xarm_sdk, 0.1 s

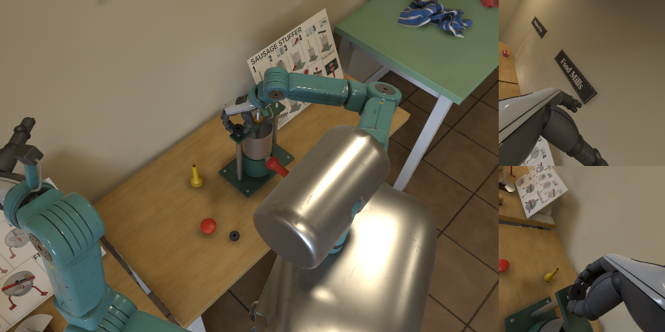R 407 -415 1043, -1 0 -100, 99 14 -1, 26, tips 15 25 124, 24 66 126, 6 66 125. L 541 132 1561, 64 -76 -11, -75 -65 14, 96, tips 15 12 123, 21 -106 124, 4 -106 125. Base. Camera 44 336 2048, 23 -52 -82, -92 -40 0
right.set_servo_cartesian([407.2, -414.8, 1042.6, -179.6, -0.2, 97.9])
right.set_gripper_position(231)
right.move_thumb(15.2, 24.7, 124.3)
right.move_index(23.9, 65.8, 125.7)
right.move_middle(6.2, 65.7, 124.9)
left.set_servo_cartesian([540.8, 131.5, 1560.7, 128.1, -79.8, 2.4])
left.set_gripper_position(850)
left.move_thumb(15.1, 11.9, 123.1)
left.move_index(21.2, -105.6, 124.3)
left.move_middle(4.1, -106.2, 125.3)
base.move(0.0, 0.0, 0.0)

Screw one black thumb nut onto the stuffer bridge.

right.set_servo_cartesian([407.3, -414.8, 1040.6, -179.6, -0.2, 97.9])
right.set_gripper_position(99)
right.move_thumb(17.2, 34.7, 122.3)
right.move_index(22.4, 57.7, 123.6)
right.move_middle(6.2, 64.3, 124.2)
